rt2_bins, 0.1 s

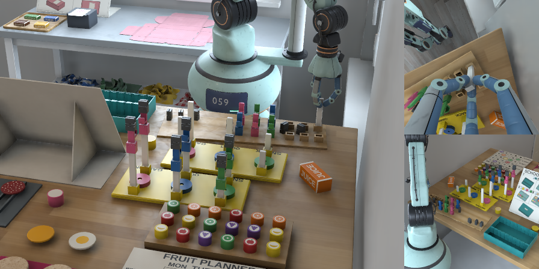R 276 323 102, 0 0 -100, 82 57 0, 7, tips 0 -12 146, 9 5 145, -10 6 146. Base. Camera 1990 338 862, -87 -19 -46, -22 98 1

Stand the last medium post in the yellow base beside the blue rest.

0 129 127 135 128 128 128 255 128 128 128 128 128 128 128 128 128 128 128 128
